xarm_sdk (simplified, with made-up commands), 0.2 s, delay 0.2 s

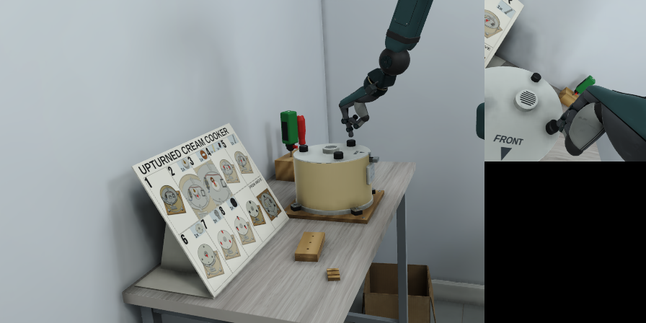R 179 -460 193, 2 -8 -100, 22 -97 9, 0, tips 22 44 80, 18 47 124, 6 44 74. Base. Camera 1092 635 499, -44 -86 -25, -87 48 -10
arm.set_servo_cartesian([178.5, -459.8, 192.8, 175.0, -0.1, 12.5])
arm.set_gripper_position(0)
arm.move_thumb(21.5, 44.1, 80.2)
arm.move_index(17.5, 47.0, 124.3)
arm.move_middle(6.0, 43.8, 74.4)
base.move(0.0, 0.0, 0.0)

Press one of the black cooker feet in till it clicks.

arm.set_servo_cartesian([179.1, -457.9, 169.9, 175.0, -0.1, 12.9])
arm.move_thumb(21.8, 44.2, 80.3)
arm.move_index(17.3, 48.9, 124.7)
arm.move_middle(5.9, 43.3, 75.0)
